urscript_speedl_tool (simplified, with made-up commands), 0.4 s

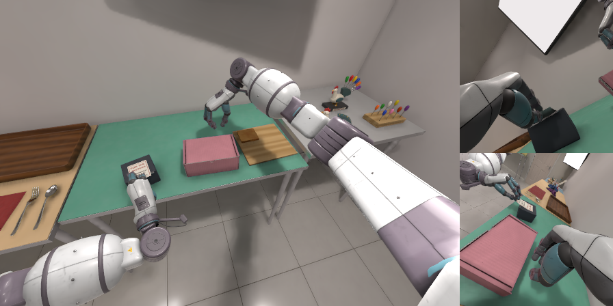R -54 490 668, 1 100 0, -98 1 -20, 19, tips 21 38 153, 30 78 155, 6 78 155. L -333 536 381, -49 41 76, 23 91 -35, 0, tips 22 -47 153, 30 -64 155, 6 -65 155. Base. Head -8 46. Camera 635, 0 72 70, 100 0 0

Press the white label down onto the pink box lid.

right: speedl(in_tool([0.000, 0.000, 0.000, 0.00, 0.00, 0.00]), a=5)
right: rq_move(214)
right: set_thumb([0.000, 0.000, 0.000])
right: set_index([0.000, 0.000, 0.000])
right: set_middle([0.000, 0.000, 0.000])
left: speedl(in_tool([0.002, -0.091, -0.090, -0.03, 0.12, -0.05]), a=5)
left: rq_move(255)
left: set_thumb([0.000, 0.000, 0.000])
left: set_index([0.000, 0.000, 0.000])
left: set_middle([0.000, 0.000, 0.000])
set_base([0.000, 0.000, 0.000])
set_head([0.00, 0.00])
